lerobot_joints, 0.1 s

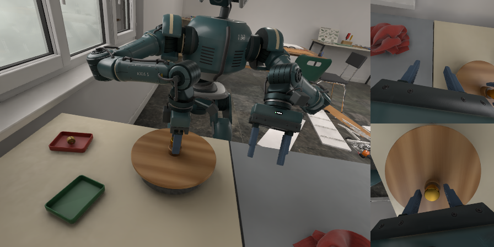R joints 74 42 -70 100 81 -102 147, 466 -191 103, -2 -1 -100, 100 -3 -2, 56. L joints 68 17 -58 93 -137 85 39, 586 17 165, 57 -22 -79, -36 -93 -1, 60. Torso joints 263. Base. Camera 914 -251 460, -83 15 -54, 10 99 12
{"right_j1.pos": 74.2, "right_j2.pos": 41.9, "right_j3.pos": -70.2, "right_j4.pos": 100.4, "right_j5.pos": 80.5, "right_j6.pos": -101.7, "right_j7.pos": 147.5, "right_grip.pos": 51, "left_j1.pos": 68.0, "left_j2.pos": 17.5, "left_j3.pos": -58.5, "left_j4.pos": 92.9, "left_j5.pos": -136.8, "left_j6.pos": 85.4, "left_j7.pos": 39.0, "left_grip.pos": 55, "t1.pos": 262.6, "forward.pos": 0.0, "left.pos": 0.0, "turn_left.pos": 0.0}

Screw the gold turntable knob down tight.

{"right_j1.pos": 75.1, "right_j2.pos": 41.9, "right_j3.pos": -69.6, "right_j4.pos": 100.6, "right_j5.pos": 81.2, "right_j6.pos": -102.7, "right_j7.pos": 147.8, "right_grip.pos": 51, "left_j1.pos": 68.0, "left_j2.pos": 17.5, "left_j3.pos": -58.5, "left_j4.pos": 93.0, "left_j5.pos": -136.8, "left_j6.pos": 85.4, "left_j7.pos": 39.0, "left_grip.pos": 55, "t1.pos": 262.6, "forward.pos": 0.1, "left.pos": 0.0, "turn_left.pos": 0.0}
